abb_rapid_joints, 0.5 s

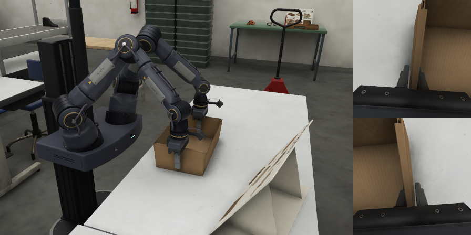R joints -52 62 -59 95 38 53 159, 483 -102 34, 0 0 -100, 9 -100 0, 14. L joints -44 54 -64 105 37 48 154, 453 214 34, 0 0 -100, 10 -100 0, 14. Torso joints 443. Base. Camera 879 -1022 684, -37 83 -41, 91 41 1
T_ROB_R: MoveAbsJ [-51.9,61.8,-59.3,95.5,38.2,52.9,159.4], vmax, fine, tool0;
T_ROB_R: g_MoveTo 13.8;
T_ROB_L: MoveAbsJ [-44.0,54.2,-64.1,104.8,37.3,48.1,153.7], vmax, fine, tool0;
T_ROB_L: g_MoveTo 13.8;
Set_torso [442.7];
Set_base [0.0,0.0,0.0];

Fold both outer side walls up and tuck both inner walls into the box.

T_ROB_R: MoveAbsJ [-67.7,48.3,-69.4,107.1,36.4,41.7,158.9], vmax, fine, tool0;
T_ROB_R: g_MoveTo 52.9;
T_ROB_L: MoveAbsJ [-64.2,40.7,-78.8,115.4,34.0,38.2,154.4], vmax, fine, tool0;
T_ROB_L: g_MoveTo 56.2;
